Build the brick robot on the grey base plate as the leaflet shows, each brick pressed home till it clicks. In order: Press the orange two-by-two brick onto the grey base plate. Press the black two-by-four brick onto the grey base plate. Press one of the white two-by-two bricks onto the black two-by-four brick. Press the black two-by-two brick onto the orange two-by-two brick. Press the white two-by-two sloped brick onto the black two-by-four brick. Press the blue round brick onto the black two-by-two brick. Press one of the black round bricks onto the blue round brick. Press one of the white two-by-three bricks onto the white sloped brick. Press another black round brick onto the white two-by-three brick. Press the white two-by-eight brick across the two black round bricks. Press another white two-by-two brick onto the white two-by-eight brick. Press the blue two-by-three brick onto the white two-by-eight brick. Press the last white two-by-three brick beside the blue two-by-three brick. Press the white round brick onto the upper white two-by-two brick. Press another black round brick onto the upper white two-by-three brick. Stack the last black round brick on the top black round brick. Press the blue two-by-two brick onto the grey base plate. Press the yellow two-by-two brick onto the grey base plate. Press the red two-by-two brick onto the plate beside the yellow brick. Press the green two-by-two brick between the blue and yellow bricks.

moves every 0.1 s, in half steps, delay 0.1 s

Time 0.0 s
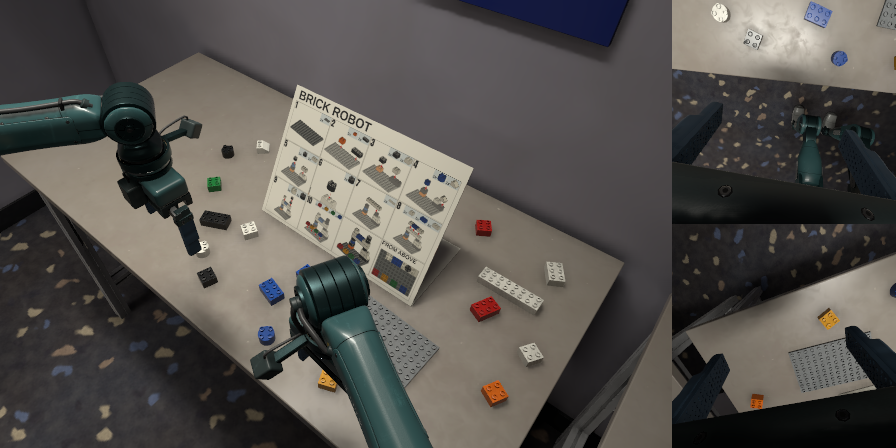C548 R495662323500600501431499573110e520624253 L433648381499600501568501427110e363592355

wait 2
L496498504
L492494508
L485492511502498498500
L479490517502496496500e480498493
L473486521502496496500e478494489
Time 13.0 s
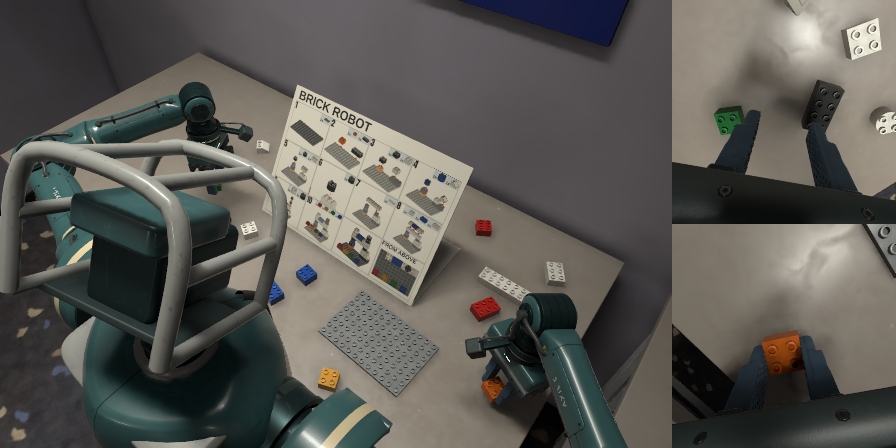C548 R562708342486599494463500593031e572659269 L429698454495600501478500402045e362654426

R419466518500478500500 L490534451501504514500
R407478520500474500500 L494524464502504508500
R403486521500474500500e509486560 L497512482500502504500
R401490521500474502500 Le500494498
R403496521500474502500 L500500500
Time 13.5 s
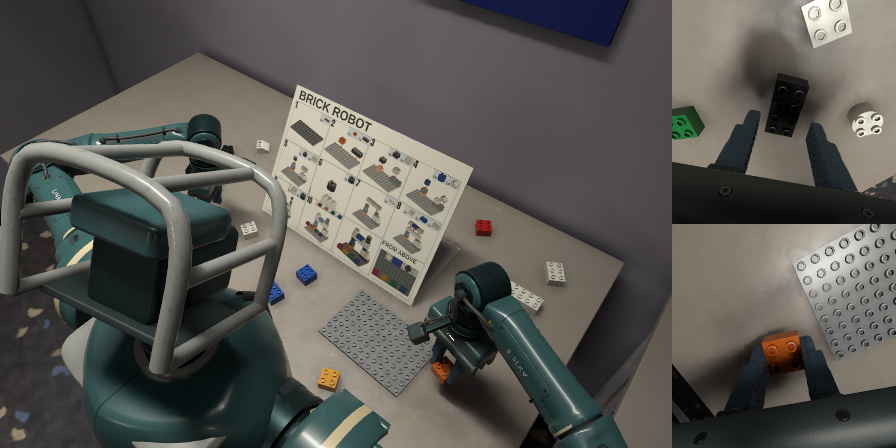C548 R538701347489599491443501582031e575656281 L426705445485599504475500403045e361655426

R407502522500476502500
R419514518500478502500
R433524515500482502500
R460530508502490500500
R484530503
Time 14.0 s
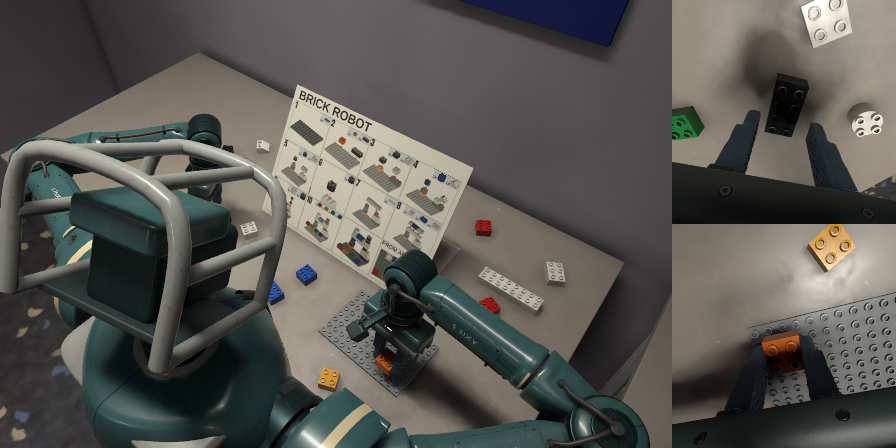C548 R516705351490599489427501569031e574657304 L426705445486599504475500403045e361654426

R496518502
R500506500
hold
hold
R500510498498500500500 L498522500500502500500
R500520498498498500500 L498542502
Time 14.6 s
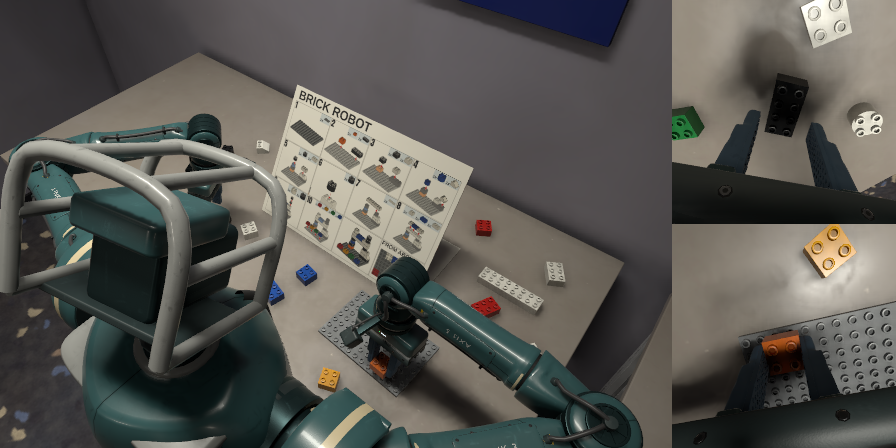C548 R515708351490599489427500569031e574659304 L426705445486599504475500403045e361655425

R500518498 L498540502500502500500
R500510500 L500526500502502500476
R500506500 L500514498
L500508500500500500500
hold
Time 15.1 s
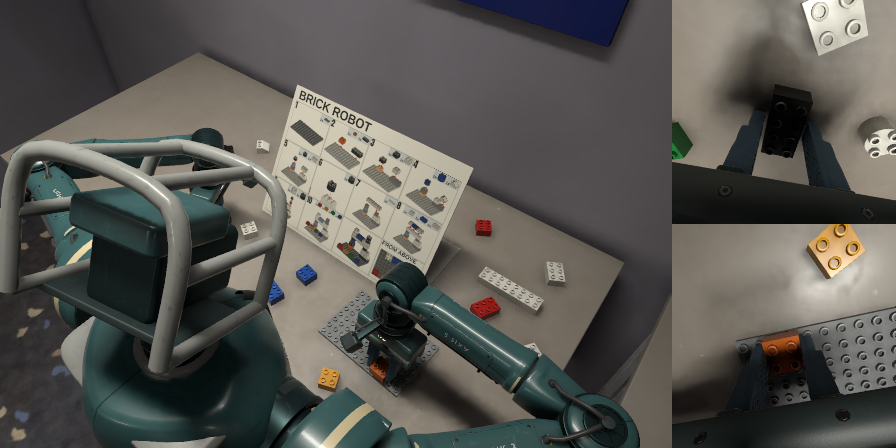C548 R515711351490599489427500568031e574660304 L426713445486599504473501404031e361656425

R500502498
hold
R502504500
hold
R500506502
R500514500
R500522500
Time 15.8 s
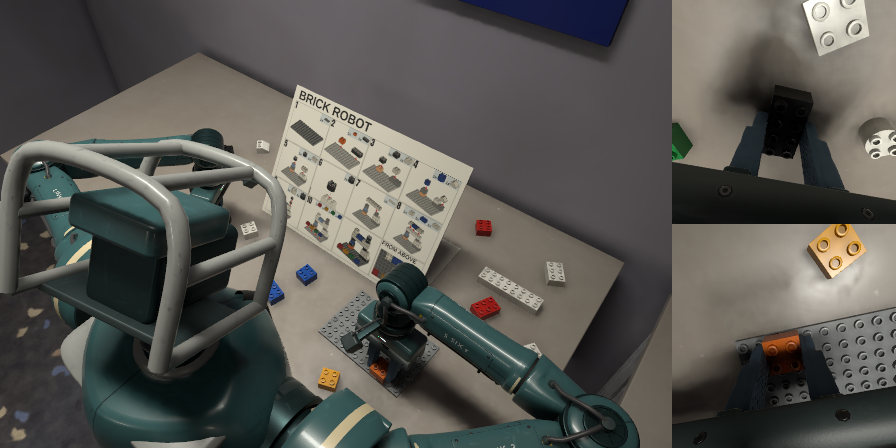C548 R515711351490599488427501568031e574660304 L426713445486599504474501404030e361656425

R500520500
hold
hold
R500510500
R500502500500500500511
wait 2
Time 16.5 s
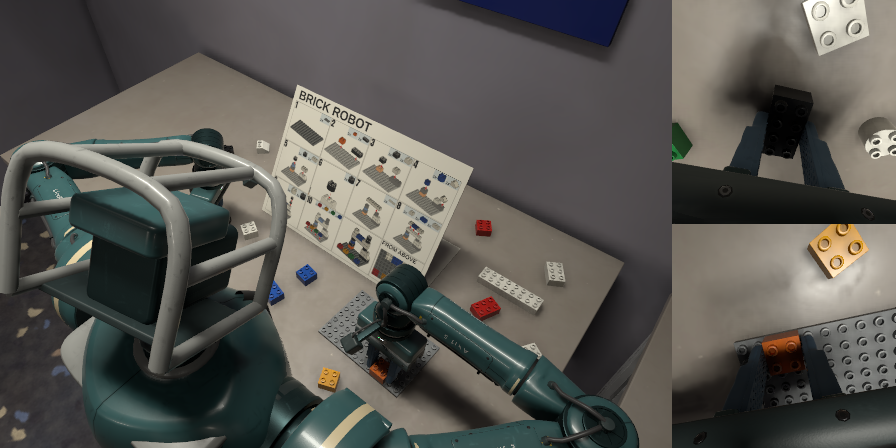C548 R515712351490599489427500568038e574661304 L426713445486599504474500404030e361656425

hold
R500494500 L500500500
R500476500 L500482500
R506458502500502500500 L506460494
R532452505500506498500 L525446475500504500500
